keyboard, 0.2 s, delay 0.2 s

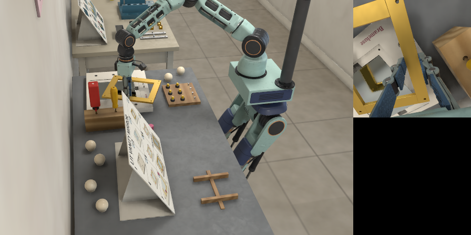R -191 1016 1542, 0 100 -1, -16 -1 -99, 29. Base. Camera 1109, 2 59 80, 100 -3 0

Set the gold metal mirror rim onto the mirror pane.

> a23 f2 w20 q8 x29
